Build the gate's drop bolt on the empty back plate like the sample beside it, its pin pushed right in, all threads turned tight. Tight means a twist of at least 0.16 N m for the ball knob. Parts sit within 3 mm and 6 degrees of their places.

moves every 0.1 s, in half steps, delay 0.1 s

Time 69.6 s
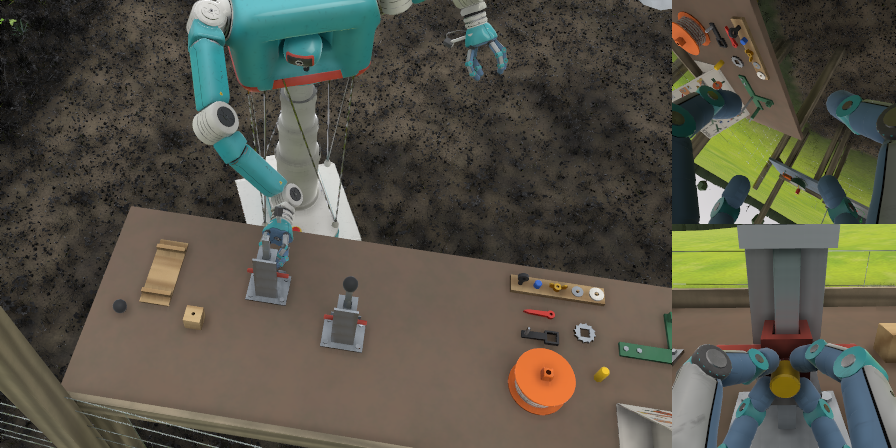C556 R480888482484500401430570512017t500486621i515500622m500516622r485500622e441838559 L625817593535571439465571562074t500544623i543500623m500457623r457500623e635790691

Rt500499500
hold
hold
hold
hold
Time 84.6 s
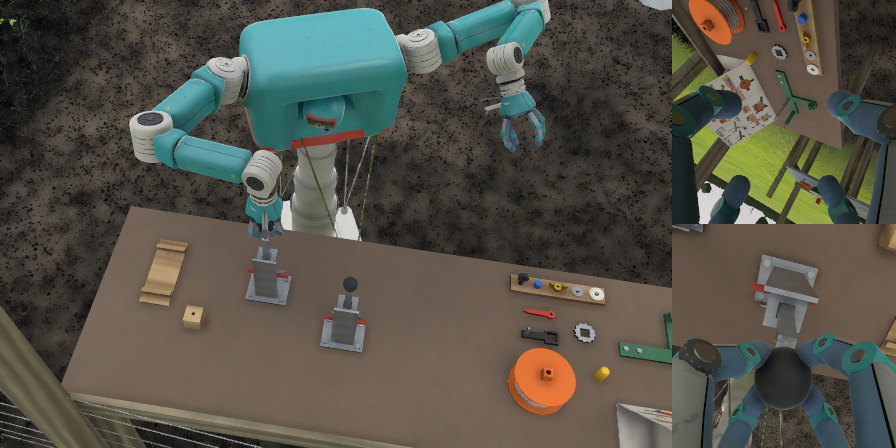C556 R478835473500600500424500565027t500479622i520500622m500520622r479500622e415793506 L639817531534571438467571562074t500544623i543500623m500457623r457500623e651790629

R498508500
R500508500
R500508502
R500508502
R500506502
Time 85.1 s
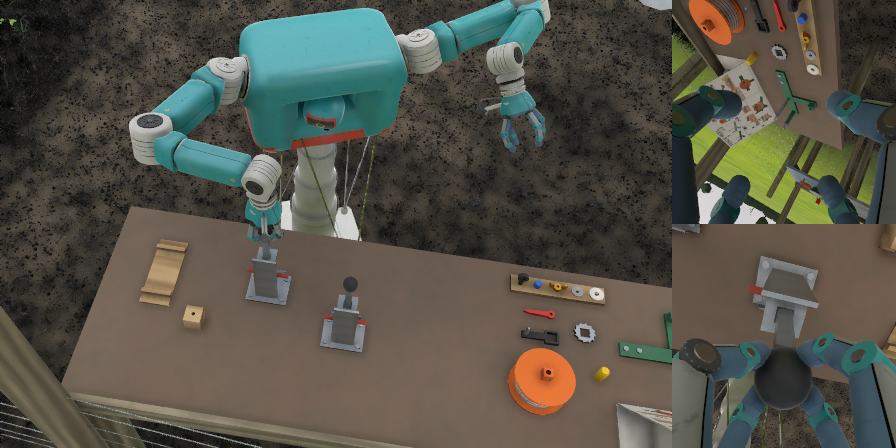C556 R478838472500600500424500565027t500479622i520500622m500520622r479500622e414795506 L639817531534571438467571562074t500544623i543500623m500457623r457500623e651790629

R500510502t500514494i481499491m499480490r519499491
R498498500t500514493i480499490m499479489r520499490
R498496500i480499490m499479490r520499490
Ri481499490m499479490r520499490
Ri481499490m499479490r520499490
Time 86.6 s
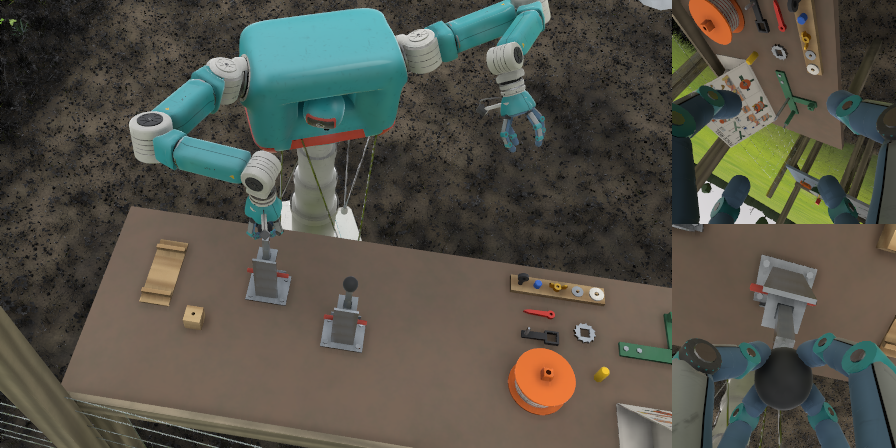C556 R477835473500600500423500564027t500480622i520500622m500520622r479500622e414794506 L639817531534571438467571562074t500544623i543500623m500457623r457500623e651790629

R500498502i480499490m499479489r520499490
R500502502
R500506502
R500508502
R500508502
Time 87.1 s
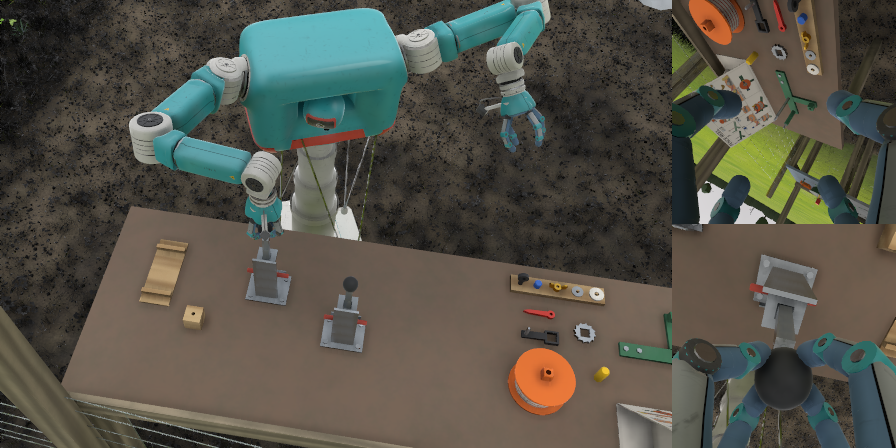C556 R478836473500600500423500564027t500480622i520500622m500520622r479500622e414794506 L639817531534571438467571562074t500544623i543500623m500457623r457500623e651790629

R500510502
R500510500
R500508500
R500508502
R500510502
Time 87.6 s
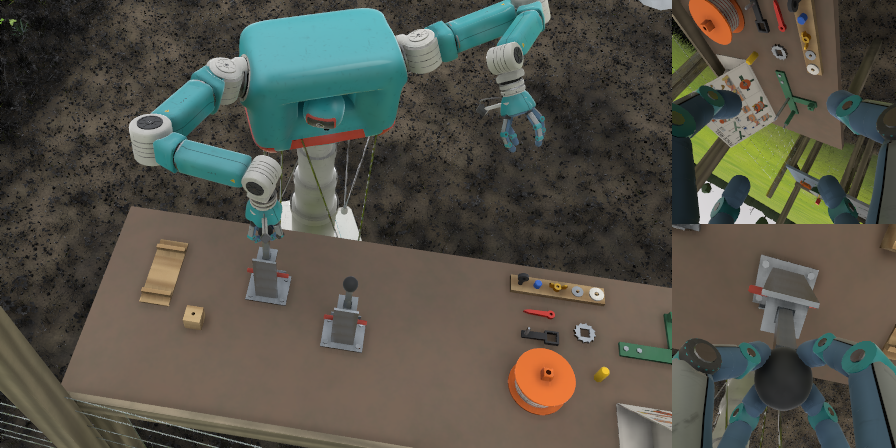C556 R478839473500600500423500564027t500480622i520500622m500520622r479500622e414795506 L639817531534571438467571562074t500544623i543500623m500457623r457500623e651790629

R500510500
R500506500
R500496502
R500496500
Ri480499490m499479489r520499490
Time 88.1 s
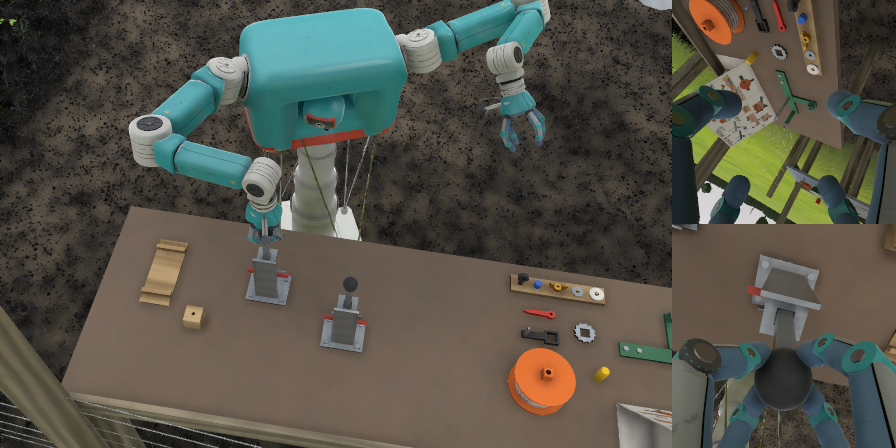C556 R478841473500600500423500564027t500480622i520500622m500520622r479500622e414796506 L639817531534571438467571562074t500544623i543500623m500457623r457500623e651790629

Ri480499490m499479489r520499490
Ri480499490m499479489r520499490
Ri480499490m499479489r520499490
R500498500498504500500i481499490r520499490
R500498500498544500500t500513494i482499492m499481491r518499491
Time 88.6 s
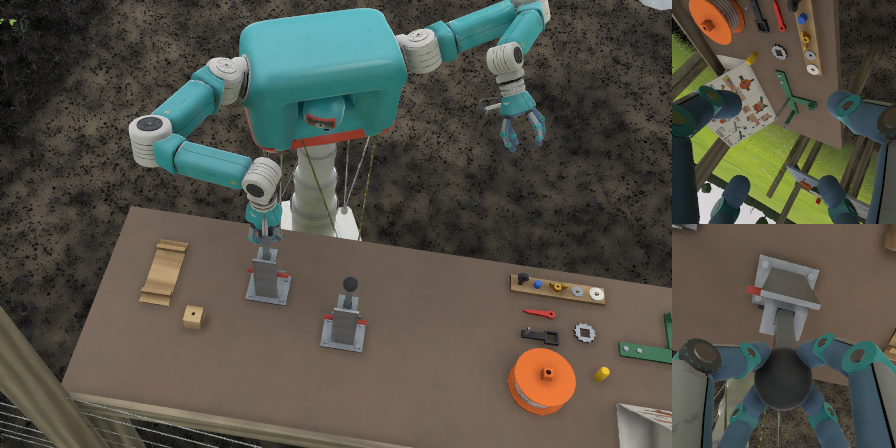C556 R478841473500600500423500564027t500480622i520500622m500520622r479500622e414796506 L639817531534571438467571562074t500544623i543500623m500457623r457500623e651790629

R500498500500590500500t500512494i483499492m499482491r517499492
R500498500500614498500t500512495i484499493m499482492r517499492e499488504
R500498500500618498500t500511495i484499493m499483492r516499493
R500498500500620500500i485499493m499483492r516499493
R500498498500620500500i485499493m499484493r515499493
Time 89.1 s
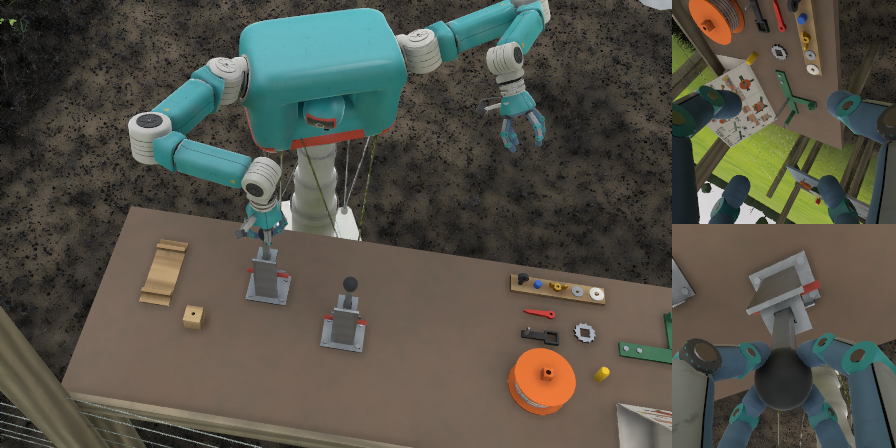C556 R478841473500600500488500599027t500479622i520500622m500520622r479500622e413794507 L639817531534571438467571562074t500544623i543500623m500457623r457500623e651790628

R500498500500620500500t500510495i486499493m499485493r515499493e501486504
R500498500500620500500i486499494r514499494
R500498500500620500500i487499494m499485493r514499493
R500498500500618500500i486498494m499485493r515499493e499488504
R500498500500618500500t500511495i485498493m499484493r516499493
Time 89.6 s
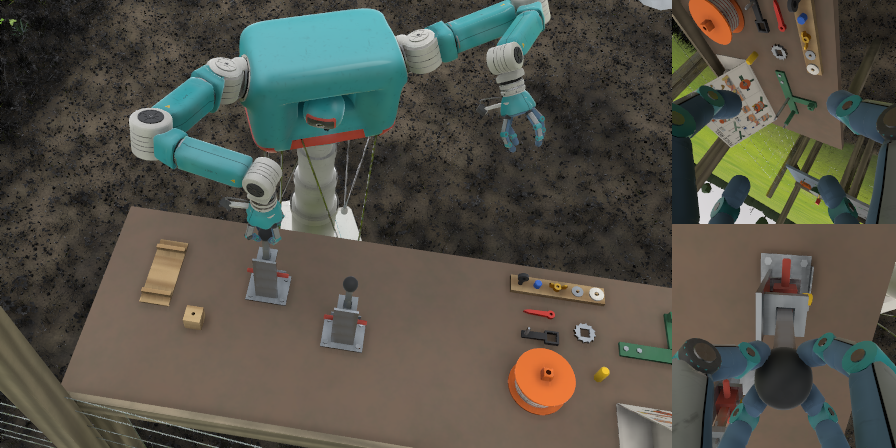C556 R478841473500600500584500555028t500479622i520500622m500520622r479500622e414792507 L639817531534571438467571562074t500544623i543500623m500457623r457500623e651791628

R500498500500620500500i484498493m499483492r516499492
R498498500500620498500t500512495i484498493m499483492r516498492e501484506
R498498500500620500500i484498493m499483492r516498492
R500498500500620500500i484498493m499483492r516498493
R500498500500620500500t500511495i485498493r516498493
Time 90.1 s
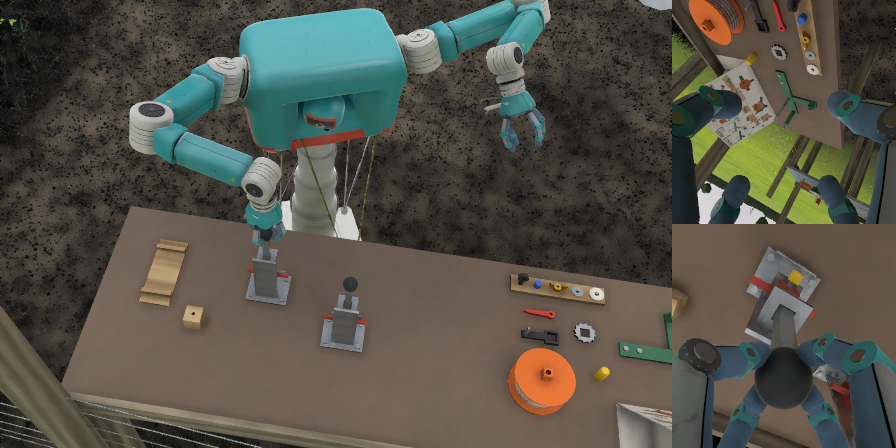C556 R477841473500600500587500450027t500479622i520500622m500520622r479500622e414788509 L639817531534571438467571562074t500544623i543500623m500457623r457500623e651791628

R500498500500618500500i485498493m499484493r515498493e503484505
R500498500500618500500i486498493m499485493r515498493
R500498500500620500500t500510495i486498493m499485493r514498493
R500498500500620500500i486498494m499485493r514498493e503484507
R500498500500620500500i486498494m499485493r515498493
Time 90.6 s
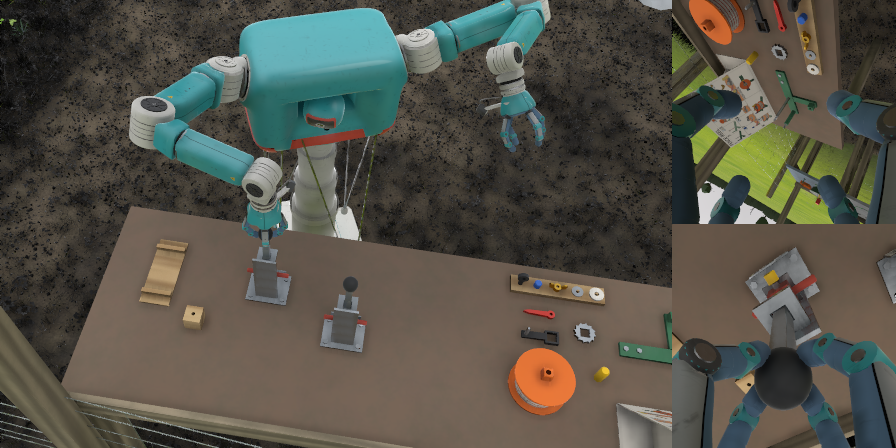C556 R478841473500600500495500400027t500479622i520500622m500520622r479500622e415785509 L639817531534571438467571562074t500544623i543500623m500457623r457500623e651790628

R500498500500620500500t500512495i484498493m499483492r516498492
R500498500500618498500t500513494i482498492m499481491r518498491
R500498500500618500500t500511495i485499493m499484493r515499493e505482507
R500498502500620500500t500504498i494499498m500494498r506499498
R500498502500610500500t500499500i501500500m500501500r499500500
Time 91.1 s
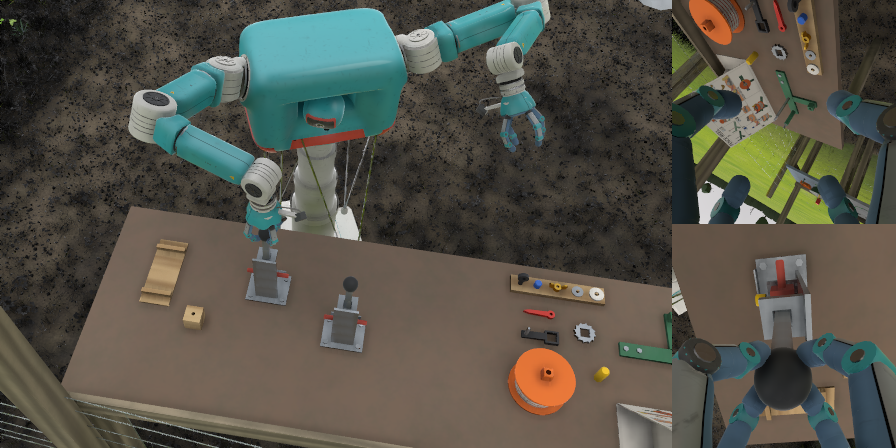C556 R477841473500600500409500459027t500479622i520500622m500520622r479500622e416780511 L639817531534571438467571562074t500544623i543500623m500457623r457500623e651790628

R500498500500530500500t500498500i502500500m500502500r498500500
R500500500500438500500t500497500i503500500m500503500r497500500e498506498
R500500500500390500500t500496500i504500500m500504500r496500500
R500498502500380500500t500494500i507500500m500507500r495500500
R500496502500380500500t500495501r495500501e495514495
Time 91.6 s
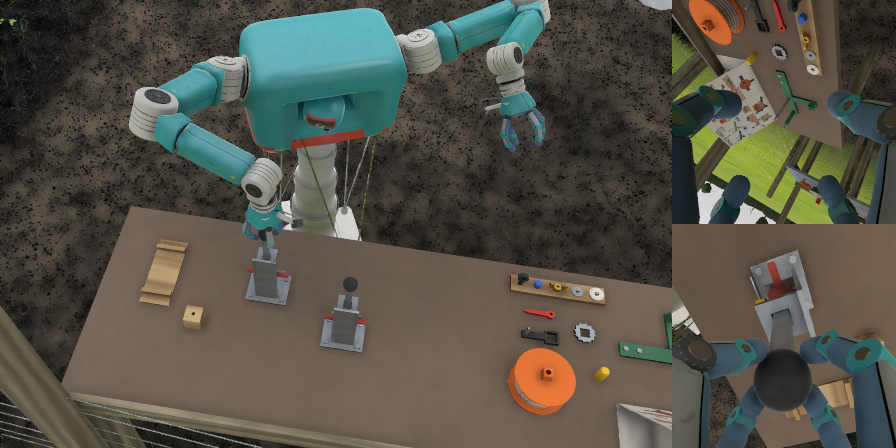C556 R478841473500600500408500460035t500476622i523500622m500524623r475500622e416780511 L639817531534571438467571562074t500544623i543500623m500457623r457500623e651790628

R500496502498380500500i504500501
R500496502498380500500i502500501
R498498502500380500500e497514495
R498498500500380500500
R500498502500380500500
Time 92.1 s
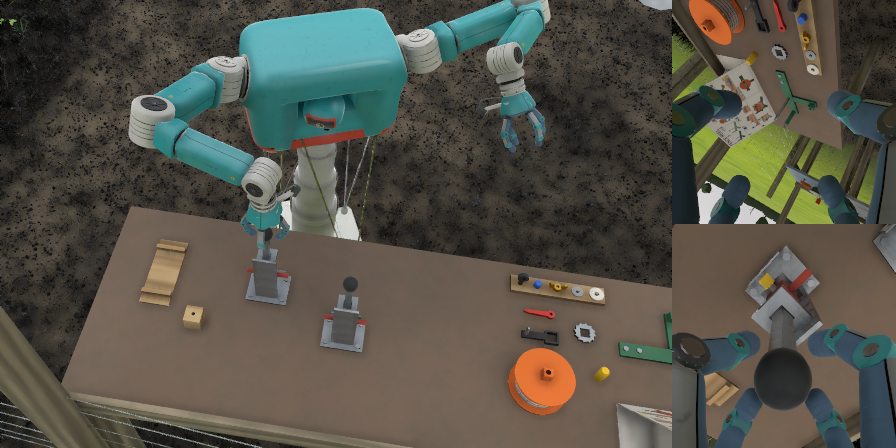C556 R478841473500600500495500400046t500471623i529500623m500530623r471500623e415784510 L639817531534571438467571562074t500544623i543500623m500457623r457500623e651790628

R500498502500380500500e499514494
R500498502500380500500
R500496500498378500500
R500498500498378500500e499512496
R500498502498380502500
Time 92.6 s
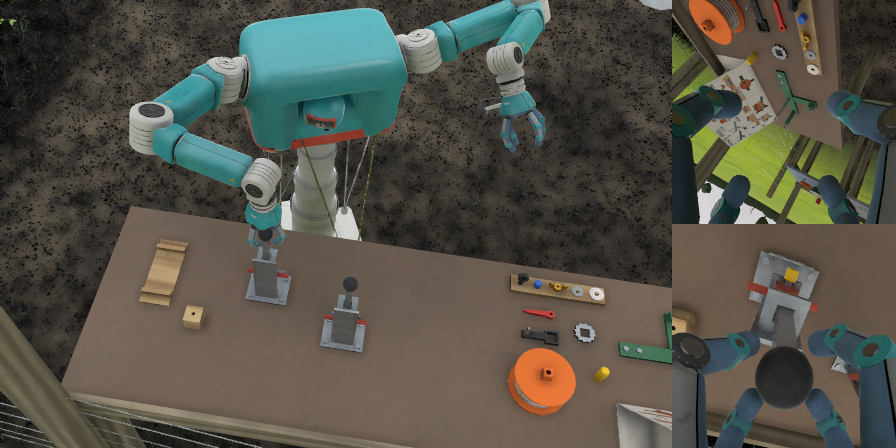C556 R478841473500600500588500452046t500471623i529500623m500530623r471500623e414789508 L639817531534571438467571562074t500544623i543500623m500457623r457500623e651790628

R500498502500380502500
R500498502500380500500e501510496
R500498502500380500500
R500496502498380500500
R500496502498380500500
